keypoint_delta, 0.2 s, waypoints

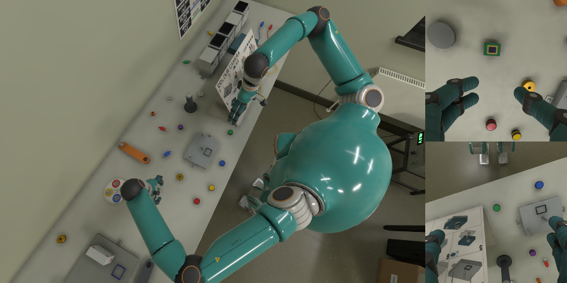R 137 685 434, 0 100 0, -66 0 -76, 126, tips 0 -75 146, 12 74 147, -12 74 147. L -217 862 129, 10 99 13, 25 -15 95, 44, tips 0 31 145, 12 -30 147, -12 -30 147. Base. Camera 969, 2 92 39, 100 -2 0

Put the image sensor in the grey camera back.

R501498500499500500499500500 L488511519497504493492498484t500500500i500500500m500500500
